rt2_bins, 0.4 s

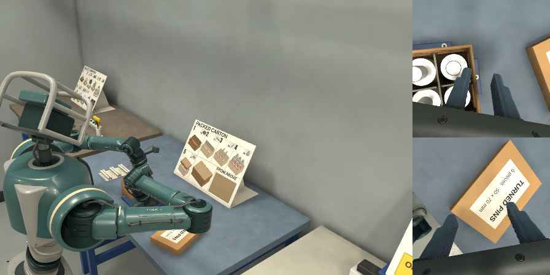R 369 -61 117, 40 3 -91, 88 -27 38, 70. L 479 148 112, 34 -24 -91, -34 -93 12, 29. Base. Camera -222 -1098 958, 57 72 -40, 79 -62 1

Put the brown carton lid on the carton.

0 125 107 120 86 134 196 93 141 70 126 112 138 41 187 128 128 128
